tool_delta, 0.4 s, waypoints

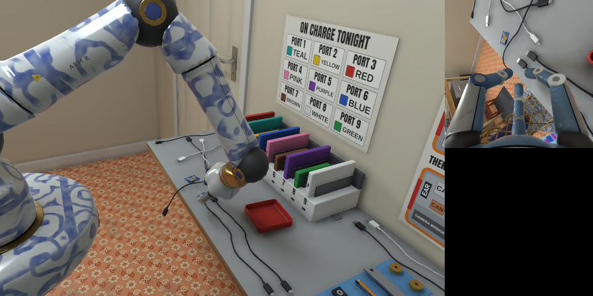R -14 516 721, -33 71 63, 32 71 -63, 25, tips 0 -21 147, 18 10 147, -18 10 147. Base. Camera 1367, 2 47 88, 100 -4 0

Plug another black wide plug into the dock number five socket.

R500502509500500500501t500500500i501500501m499500500 B500500500
